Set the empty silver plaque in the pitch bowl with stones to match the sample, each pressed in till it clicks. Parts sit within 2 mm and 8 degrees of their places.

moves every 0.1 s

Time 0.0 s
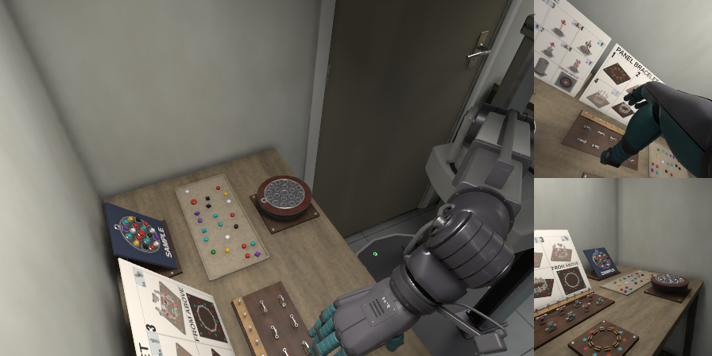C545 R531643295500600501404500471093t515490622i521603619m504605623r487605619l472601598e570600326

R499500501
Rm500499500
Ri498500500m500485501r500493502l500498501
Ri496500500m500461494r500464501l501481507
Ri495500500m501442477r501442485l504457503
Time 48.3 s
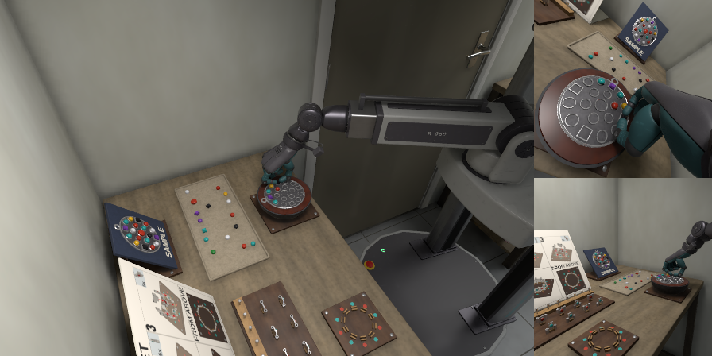C545 R507698439507600502407507464000t518537603i519558602m507533576r492529569l483531561e552646449

R499497500
R500496500
hold
Ri501496498
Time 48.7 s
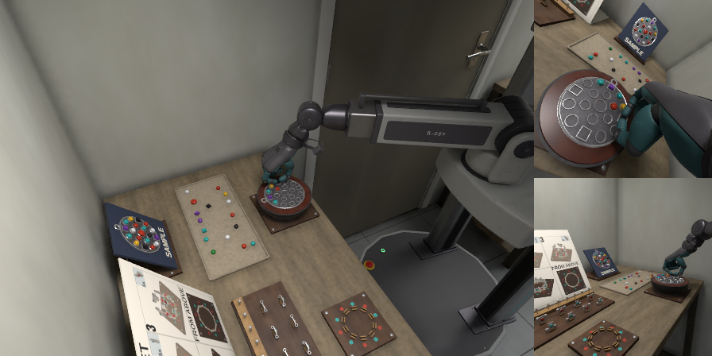C545 R507697439508600503407508463000t518537604i519557604m507533576r492529569l483531561e552645449

hold
R499500500
R499499500
R499498500
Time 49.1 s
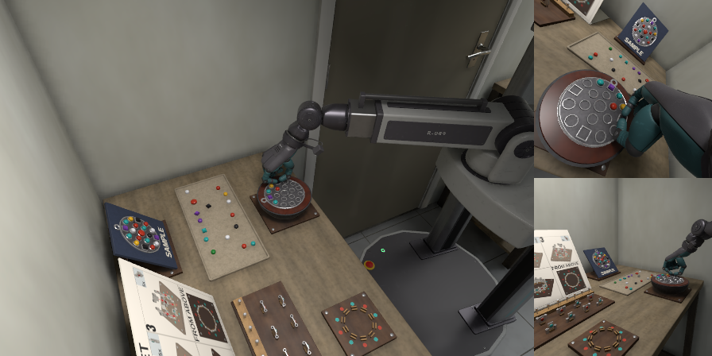C545 R507697439508600503407508463000t518537604i519557604m507533576r492529569l483531561e552644449

R499497500
hold
R500499500
hold
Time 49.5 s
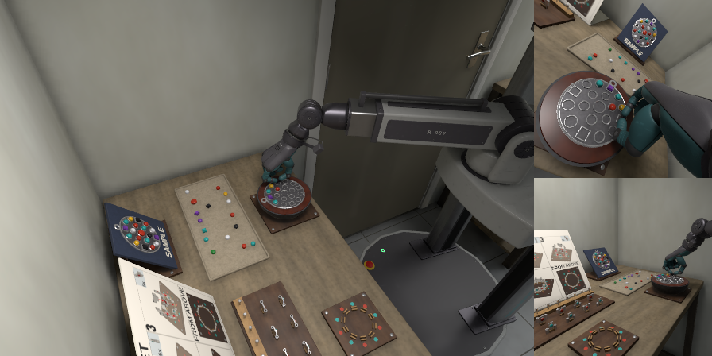C545 R507696439508600503407508463000t518537604i519557604m507533576r492529569l483531561e552644449

hold
hold
R496497499
R491494497
R482493494
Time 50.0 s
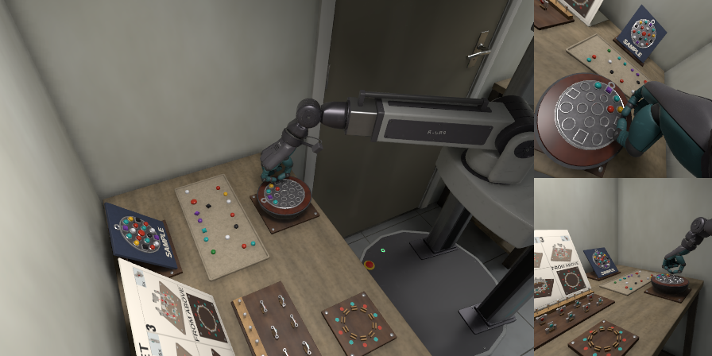C545 R506695439508600503407508463000t518537604i519557604m507533576r492529569l483531561e551643449

R473493490500500501500
R462496486499500502500
R455500484499500503500
R451506483
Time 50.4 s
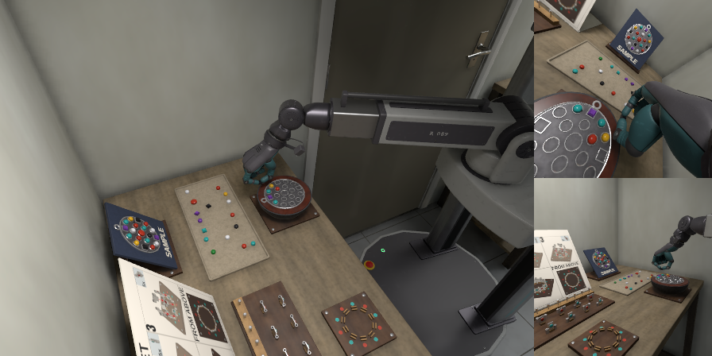C545 R491693433506600502407506463000t518537604i519557604m507533576r492529569l483531561e537641445

R451511482499500502500
R454519483499500503500
R460526486499500503500
R472531490499500503500
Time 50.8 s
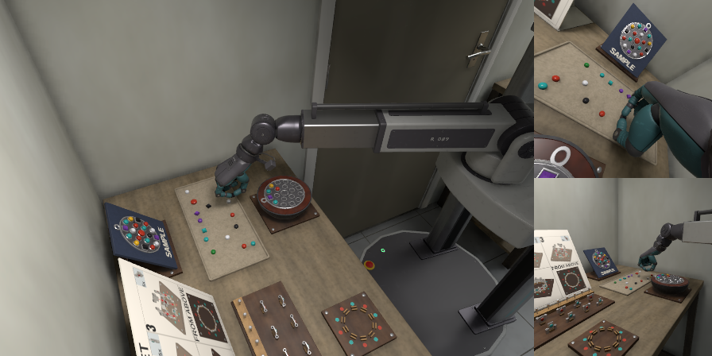C545 R474699427504600501407504463000t518537604i519557604m507533576r492529569l483531561e519648439

R483530494499500503500
R492524497
R497517499
hold
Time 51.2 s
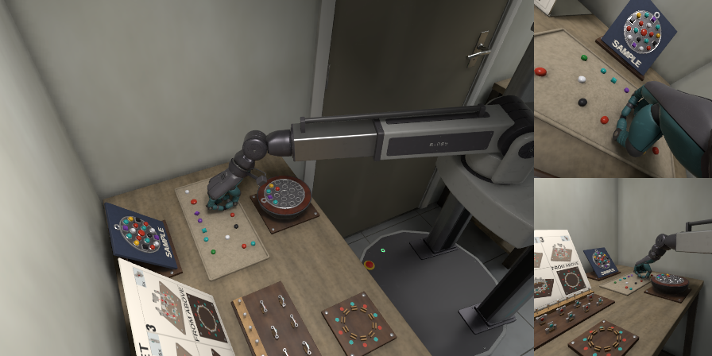C545 R467710424501600500407501463000t518537604i519557604m507533576r492529569l483531561e515658438

R500503501
hold
Rt500501499i500495497
Ri500496497
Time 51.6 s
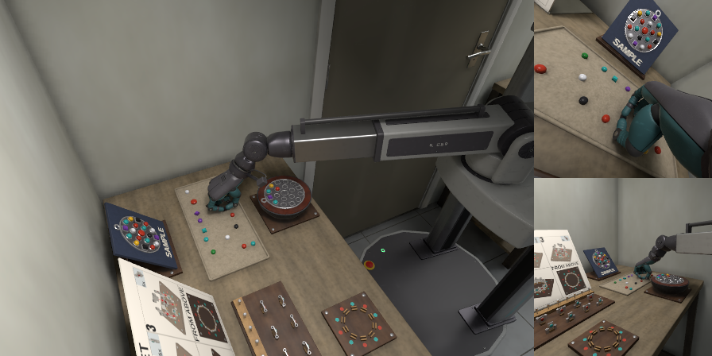C545 R467711424501600500407501463000t518537604i519557604m507533576r492529569l483531561e516658438

Ri500499499r500500499
R500499500t500500499i500501501r500500501
Rt500499500r499500500
Ri500502501r500500499
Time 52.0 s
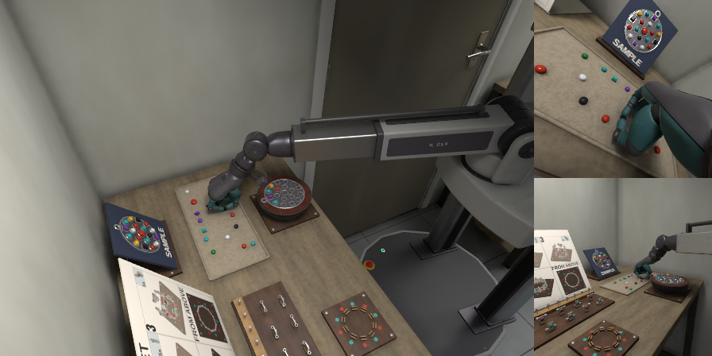C545 R467711424501600500407501463000t518536604i519557604m507533576r492529569l483531561e516658438

Rt500498500r500500499
R499500500t500496500i500505501m500501503r500501503l500500502
Ri499505500m500502507r499500504l499501506
Rt499498500m499503508r499500505
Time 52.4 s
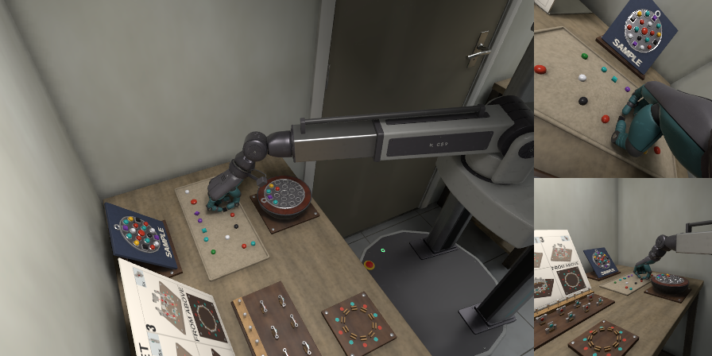C545 R467711424501600500407501463000t518532604i519562605m507534579r492530572l482531564e516658438

Ri499501500m499502507r499500504l500501506
Rm500501503r500501503
R500499500m500501503r500501502
R500497500r500501501l500501502
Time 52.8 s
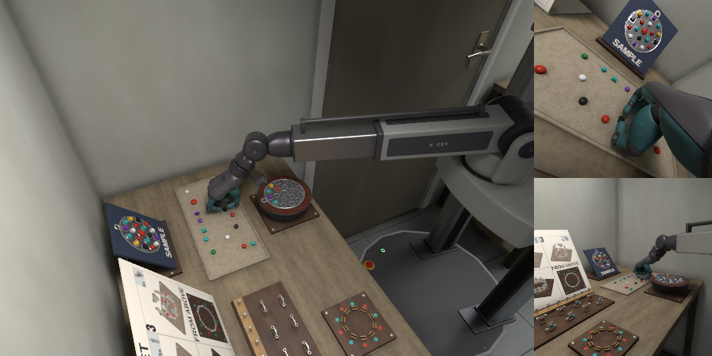C545 R467711424501600500407501463003t517532604i518563605m506535585r491530577l482531569e516658438

R499496501r500501501l500501502
R498496503
hold
hold
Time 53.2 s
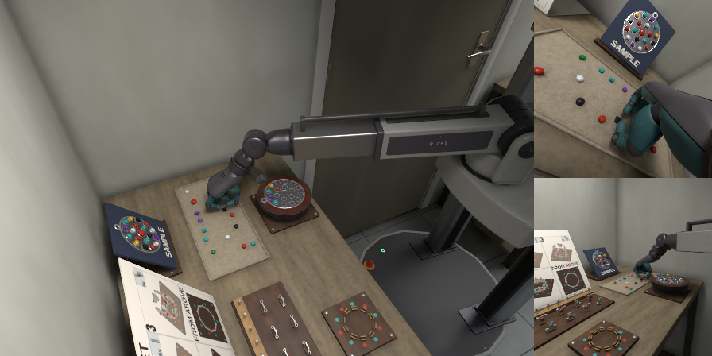C545 R466709425501600500407501463003t517532604i518563605m506536586r492531578l482532570e515657439

hold
R501505498500499500500t500504500i500496499
R502510497500498500500t501505500i501495499
R501508498i501495499
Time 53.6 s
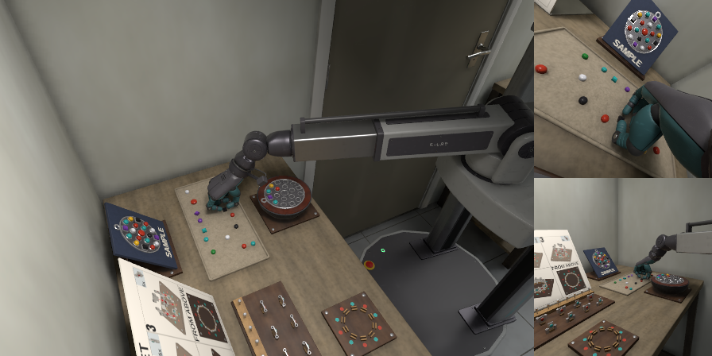C545 R467711424501600500408501462000t517535604i519560604m506536586r492531578l482532570e516658439

Rt500503500i501495499
R500500500t500498500i501495499
Rt500499499i500498499m500500499r500500499l501500500
Rt500501498i500498498m500498496r500499496l501499497
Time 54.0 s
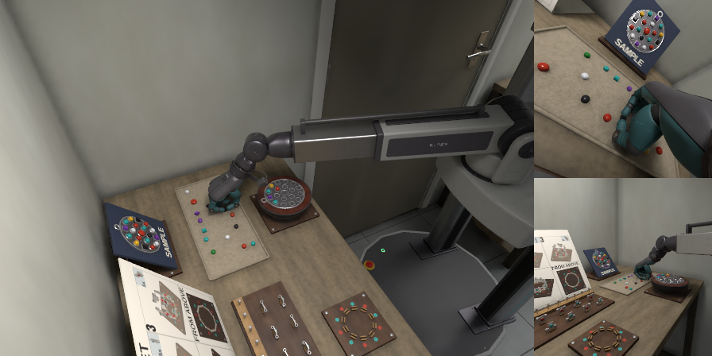C545 R467712424501600500408501461000t518535604i519556604m506536586r492531578l482532570e516659439

Ri500500499
Rt500505498i500497498m500498496r500499496l501499496
Rt500504499m500498496r500499496l502499496
Rm500498496r500499496
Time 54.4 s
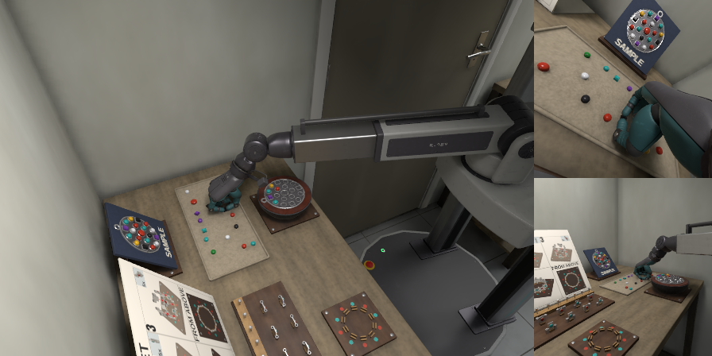C545 R467712424501600500408501461000t518536604i519557603m506534582r492530574l482531566e516659439

Rt500503498i501496498m500499496r500499496l501500497
Rr500499496
hold
Rm500500498r500500497l501500499
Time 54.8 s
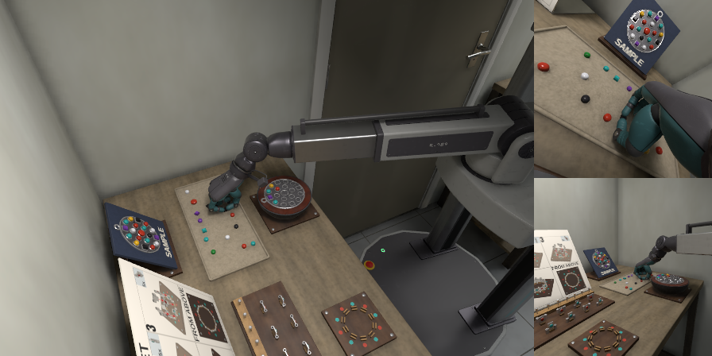C545 R467712424501600500408501461000t518537604i519557604m507533578r492529570l483531562e516659439

R499500500
R499498500
R500494500
R502489501
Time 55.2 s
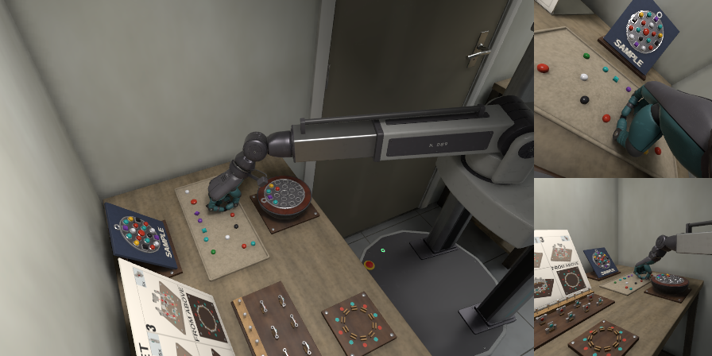C545 R467711424501600500408501461000t518537604i519557604m507533576r492529569l483530561e516658439

R507481503500500499500
R514474506501500498500
R525470510
R535471513501501498500
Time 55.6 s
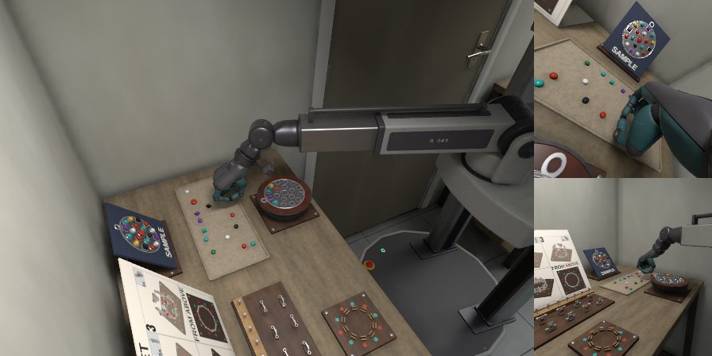C545 R472702426502600501408502461000t518537604i519557604m507533576r492529569l483530561e522649440

R543475515
R546481516500500497500
R547488517501500497500
R546494517501501497500
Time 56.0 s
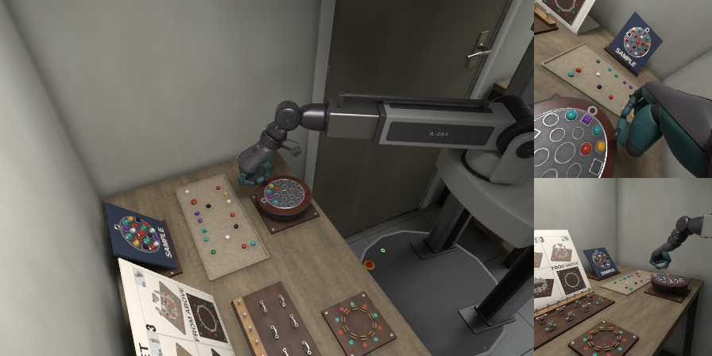C545 R493692434504600502407505462000t518537604i519557604m507533576r492529569l483530561e540641446

R540502515501501497500
R531508512501500497500
R518511507
R508511503
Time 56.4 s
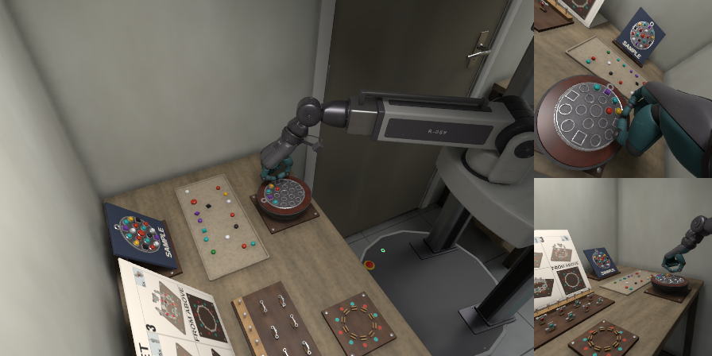C545 R506693439507600503407508463000t518537604i519557604m507533576r492529569l483530561e552642449

R502507501500500499500
hold
hold
R499502500
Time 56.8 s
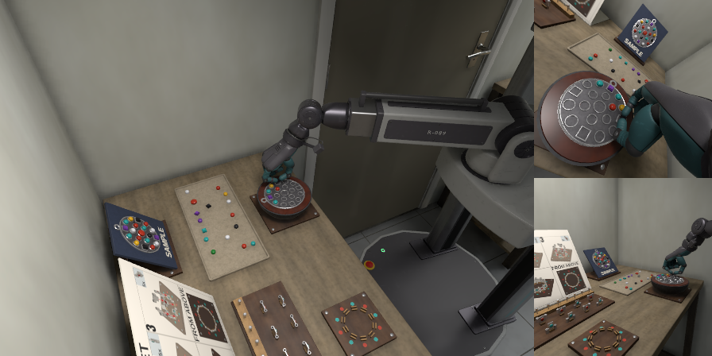C545 R507696439508600503407508463000t518537604i519557604m507533576r492529569l483530561e552644449

R499504500
R499507500
R499508500
R499511500
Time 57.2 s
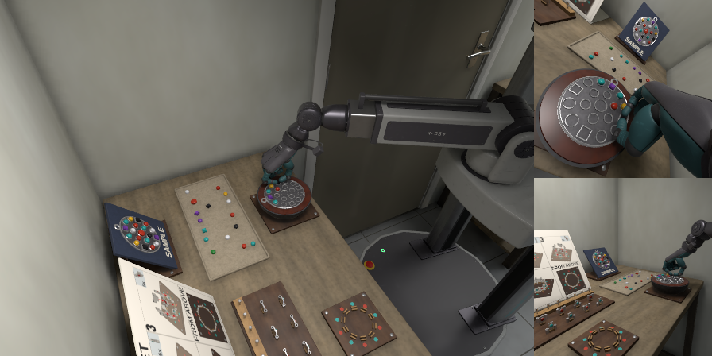C545 R507698439508600503407508463000t518537604i519557603m507533576r492529569l483530561e552645449

R499515500
R500515500
R499513500
R499504499
